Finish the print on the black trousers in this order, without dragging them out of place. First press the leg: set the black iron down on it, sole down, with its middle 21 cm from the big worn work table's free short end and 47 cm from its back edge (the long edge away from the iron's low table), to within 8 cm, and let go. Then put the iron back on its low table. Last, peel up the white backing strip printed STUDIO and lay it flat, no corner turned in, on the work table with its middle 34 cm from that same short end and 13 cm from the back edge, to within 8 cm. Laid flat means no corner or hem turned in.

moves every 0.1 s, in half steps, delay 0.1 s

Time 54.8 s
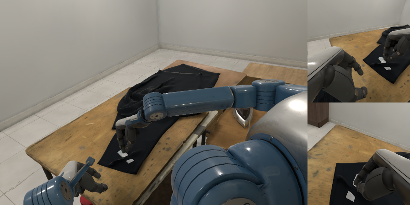C530 R453659426481596479429501571000t511564672i524570675m509564589r486561580l469560573e598603431 L436650378542582539568500427020t521463676i532404678m501439605r484443594l469445585e482676267

R504490505t510497504l501497510e507500502
Ri500499501m500500503
Rt503510497i501490497m500500497r500500498l501500498
Rt502504499i501495499m500499495r500500496l501501496
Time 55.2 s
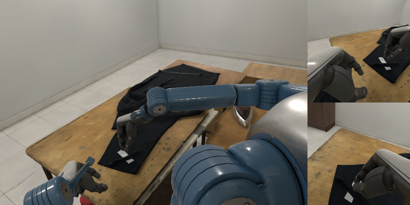C530 R453657427479594474426502567000t520558677i523576679m509562605r486557593l470555585e601603432 L436650378542582539568500427020t521463676i532404678m501439605r484443594l469445585e482676267

Rt502504499r500500496
Ri501496499m500500495r500500496l501501496
Rr500501496l500501497
Rm500501497
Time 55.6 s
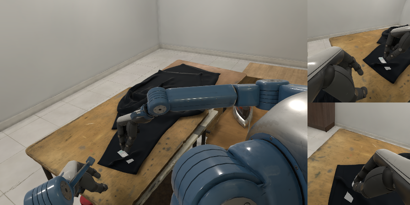C530 R454657427479594474426502568000t520558677i524575679m509562599r486557588l470557579e601603432 L436650378542582539568500427020t521463676i532404678m501439605r484443594l469445585e482676267

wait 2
Rt501504499i500497499
hold
Rt502503498
Ri501497499
hold
Rt501504499
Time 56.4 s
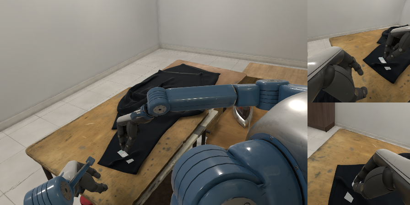C530 R454657427479594474426502568000t520557676i524575679m509562597r486558586l470557578e601603432 L436650378542582539568500427020t521463676i532404678m501439605r484443594l469445585e482676267

hold
hold
hold
Rt501503499i500498499
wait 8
R501502494503502498500t501501499i500499500
R498506491506506495500t501492500i499509501m500500503r500500503l500499502
R499510488510508493500t501481501i498522502m500499507r500501505l500500504
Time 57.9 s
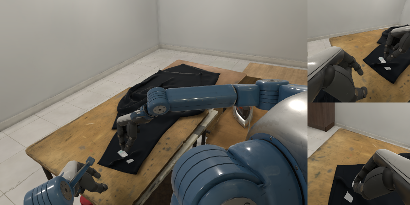C530 R454658427480595475427502568000t520557676i524575678m509562597r486558586l470557578e601603432 L436650378542582539568500427020t521463676i532404678m501439605r484443594l469445585e482676267

R499510488511510492500t501479500i498522500m500500507r499501505
R499510488511510492500m500499505r500500503l500500502
R497508490512510493500t500494500m500500502r500499502l500499502
R498508491511510494500r500499502
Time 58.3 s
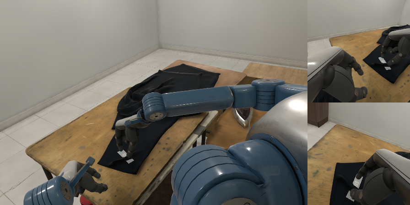C530 R453660425483597482432501573021t521537676i522597679m509562605r486559591l469557582e596602431 L436650378542582539568500427020t521463676i532404678m501439605r484443594l469445585e482676267

R497506490508508494500i499501500r500499502
R501504494t500498500i499503500l501500501
hold
hold
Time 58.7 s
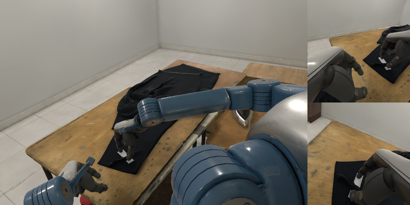C530 R452662424486598489436500577025t521535676i521599679m509562605r486557594l469556584e592601429 L436650378542582539568500427020t521463676i532404678m501439605r484443594l469445585e482676267

Ri500501500
hold
Lr499500500
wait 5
R502500499
R502504499
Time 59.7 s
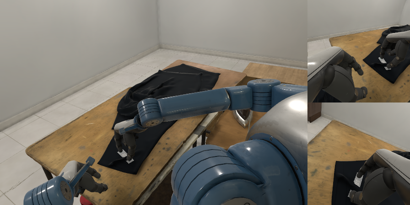C530 R453663424486598489436500577027t521533676i522602679m509562605r486557594l470556584e592601429 L436650378542582539568500427020t521463676i532404678m501439605r483443594l469445585e482676267

R503506498
R503504498
R502504499
R502504499 Ll501500500
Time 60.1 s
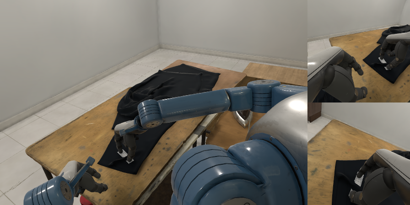C530 R453664424486598489436500577027t521533676i522602679m509562605r486557594l470556584e593602429 L436650378542582539568500427020t521463676i532404678m501439605r483443594l469445585e482676267

R502504499
hold
R502500499
R503500498
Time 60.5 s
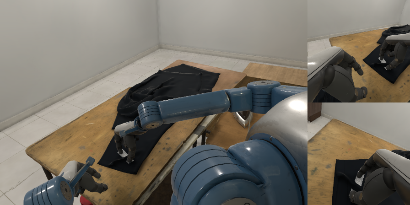C530 R453665424486598489436500576027t521533676i522602679m509562605r486557594l470556584e592603429 L436650378542582539568500427020t521463676i532404678m501439605r483443594l469445585e482676267

R503502498
R502502499
hold
R502500499i500499499
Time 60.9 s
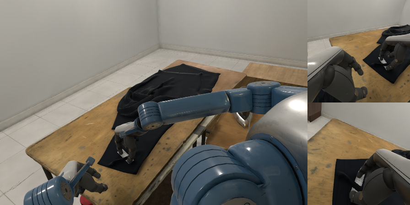C530 R453666424486598489436500577027t521533676i522601679m509562605r486557594l470556584e592603429 L436650378542582539568500427020t521463676i532404678m501439605r483443594l469445585e482676267

R502502499
Ri499499499
R503496498t500502500i500498500
Rt501507499i501494499m500500498r500500498l500500498
